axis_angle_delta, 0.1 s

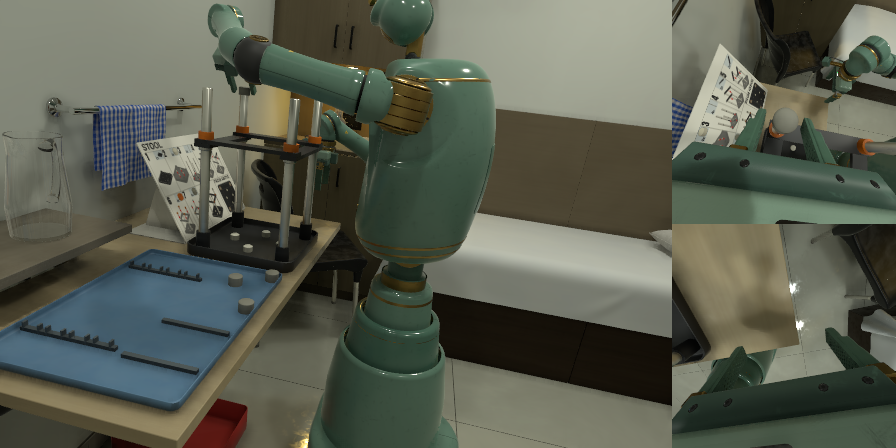R 331 -347 899, 0 0 -100, 0 -100 0, 110. L 541 -105 1194, -1 -64 -77, -100 2 0, 49. Base. Camera 24 1171 1231, 15 -94 -29, -98 -19 11

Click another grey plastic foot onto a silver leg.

right position: 0.0 0.0 0.0
left position: 0.0 0.1 0.3
base: 0.0 0.0 0.0
